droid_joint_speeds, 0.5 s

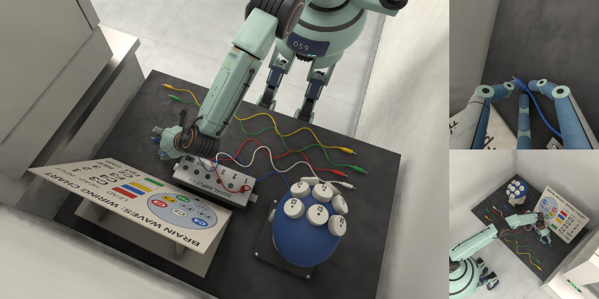R joints 12 72 49 -48 62 -63, 601 -309 21, -13 -66 -74, 16 72 -67, 19, tips 0 -18 146, 15 9 147, -15 9 147. Torso joints 287. Base. Camera 897 37 839, -39 -17 -91, -39 92 -1

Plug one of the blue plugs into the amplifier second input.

[0.00, 0.03, -0.03, 0.00, -0.01, -0.01, 0.93, 0.000, 0.000, 0.000, -0.022, -0.012, -0.006, 0.024, -0.013, -0.006, 0.000, 0.000, 0.000, 0.000]
